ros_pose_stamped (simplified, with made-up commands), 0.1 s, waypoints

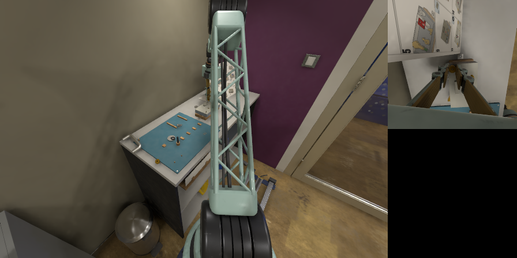R 562 -778 76, -1 0 -100, -98 21 1, 23. Head -53 39. Camera 31 142 618, 46 -62 -63, -80 -60 0
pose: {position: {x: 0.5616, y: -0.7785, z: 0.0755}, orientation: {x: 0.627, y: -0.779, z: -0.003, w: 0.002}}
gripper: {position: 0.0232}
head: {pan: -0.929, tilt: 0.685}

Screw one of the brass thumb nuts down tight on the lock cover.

pose: {position: {x: 0.5620, y: -0.7782, z: 0.0757}, orientation: {x: 0.525, y: -0.851, z: -0.003, w: -0.003}}
gripper: {position: 0.0153}
head: {pan: -0.918, tilt: 0.674}
